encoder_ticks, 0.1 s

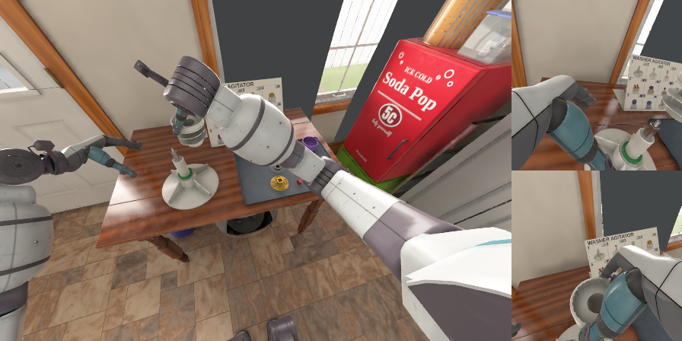R joints 75 18 -45 120 14 -106 98, 725 46 1074, 32 47 -82, 82 -57 0, 65, tips 21 -1 153, 21 113 155, 8 56 79. L joints 43 37 0 108 68 -71 32, 723 267 958, 0 -70 -71, -100 -1 0, 119, tips 21 14 152, 30 -130 154, 6 -130 154. Torso joints 452. Base. Head -17 51. Camera 203 -23 1402, 60 -19 -78, -30 -95 0
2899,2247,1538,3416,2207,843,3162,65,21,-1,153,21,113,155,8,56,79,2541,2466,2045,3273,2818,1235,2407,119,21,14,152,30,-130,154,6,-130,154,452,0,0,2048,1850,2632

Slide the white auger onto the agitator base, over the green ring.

2936,2196,1508,3394,2199,809,3183,50,22,23,154,23,91,155,9,55,79,2538,2466,2045,3273,2817,1236,2406,119,21,14,152,30,-130,154,6,-130,154,453,0,0,2048,1851,2632
